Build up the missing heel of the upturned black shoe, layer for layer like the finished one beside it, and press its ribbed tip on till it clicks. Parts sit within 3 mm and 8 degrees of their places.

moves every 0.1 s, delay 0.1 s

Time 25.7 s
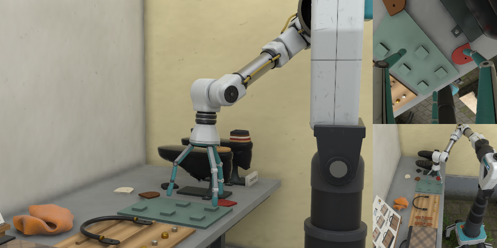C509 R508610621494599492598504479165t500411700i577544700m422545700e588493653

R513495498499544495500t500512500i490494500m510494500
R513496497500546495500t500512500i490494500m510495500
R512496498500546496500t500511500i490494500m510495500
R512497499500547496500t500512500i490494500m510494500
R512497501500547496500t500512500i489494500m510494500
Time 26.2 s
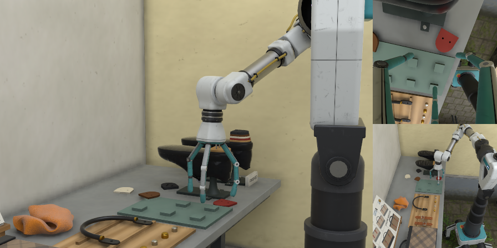C509 R513608620495600494566499425126t500431700i560534699m439535700e592492653

R512498502500547496500t500512500i489494500m510494500
R510498504501546497500t500512500i489494500m510494500
R510498505501546497500t500512500i489494500m510494500
R510498507501547497500t500512500i490494500m510494500
R509497508501547498500t500505500i496497500m509495500
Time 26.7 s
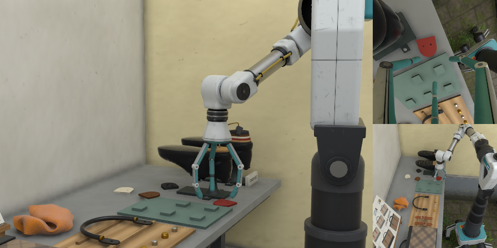C509 R518608622498600497504497400085t500452700i542524699m456525700e595491652

R509498508501547498500t500504500i496498500m504498500
R508498509502545498500i498499500
R507498509502539498500t500508499i490495499m508495499
R506498508501532499500t500501500i499499500m502499500
R504498505501520500500
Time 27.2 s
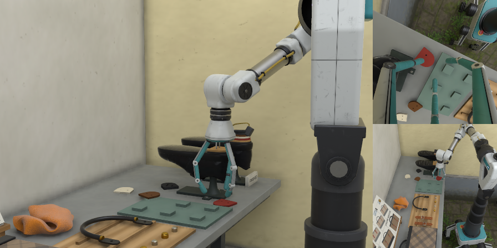C509 R521607626500600500444500417064t500462699i533519699m466520699e598490652

R503498502500510500500
hold
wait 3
R500499498
hold
hold
